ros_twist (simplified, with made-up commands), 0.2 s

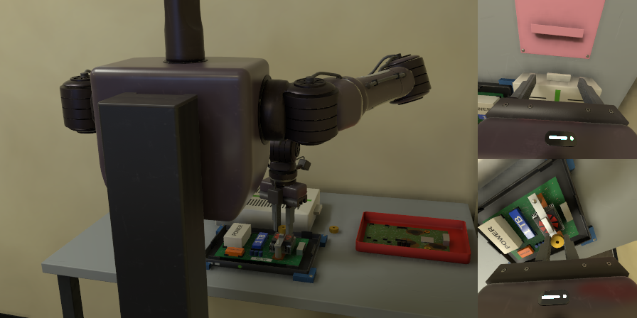R 351 -117 934, -1 0 -100, -37 -93 0, 25. L 620 144 923, 0 0 -100, 100 -1 0, 85. Base. Camera -855 -374 1503, 91 28 -30, 28 -96 -3

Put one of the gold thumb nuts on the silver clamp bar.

right_twist: {linear: {x: -0.036, y: 0.016, z: -0.007}, angular: {x: 0.00, y: 0.00, z: 0.00}}
right_gripper: {position: 0.019}
left_twist: {linear: {x: 0.000, y: 0.000, z: 0.000}, angular: {x: 0.00, y: 0.00, z: 0.00}}
left_gripper: {position: 0.085}
cmd_vel: {linear: {x: 0.000, y: 0.000}, angular: {z: 0.00}}
